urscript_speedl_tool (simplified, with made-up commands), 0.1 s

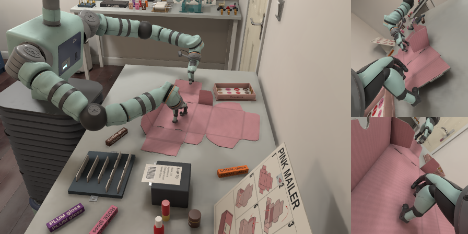R 27 725 1045, 1 100 0, 58 0 81, 29, tips 10 11 91, 13 68 91, 5 37 62. L 83 687 1302, -1 99 -17, 8 17 98, 31, tips 13 -8 92, 13 -67 91, 5 -37 62. Base. Camera 726, 1 56 83, 100 -1 0

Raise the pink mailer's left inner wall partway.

right: speedl(in_tool([0.004, 0.000, -0.003, 0.00, 0.00, 0.00]), a=5)
right: rq_move(161)
right: set_thumb([0.000, 0.000, 0.000])
right: set_index([0.000, 0.000, 0.000])
right: set_middle([0.000, 0.000, 0.000])
left: speedl(in_tool([0.010, -0.063, -0.053, 0.00, 0.00, 0.00]), a=5)
left: rq_move(213)
left: set_thumb([0.000, 0.000, 0.000])
left: set_index([0.000, 0.000, 0.000])
left: set_middle([0.000, 0.000, 0.000])
set_base([0.000, 0.000, 0.00])
